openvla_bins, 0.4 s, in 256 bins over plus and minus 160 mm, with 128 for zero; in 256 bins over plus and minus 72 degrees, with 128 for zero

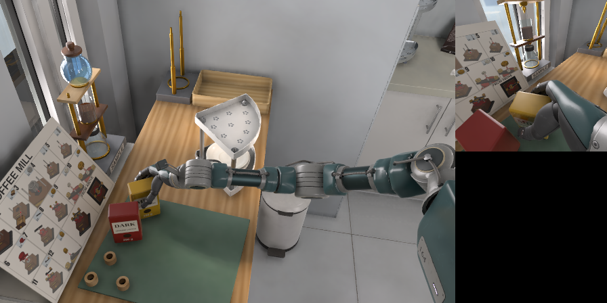R -256 124 1158, -66 69 29, -38 -64 67, 72, tips 15 3 125, 21 90 125, 4 90 125, -12 91 122, -27 92 108. Base. Camera 993, 5 -73 -69

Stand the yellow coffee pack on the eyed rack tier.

128 128 128 128 128 128 184 128 130 128 128 127 128 128 125 128 128 126 128 128 125 128 128 128 128
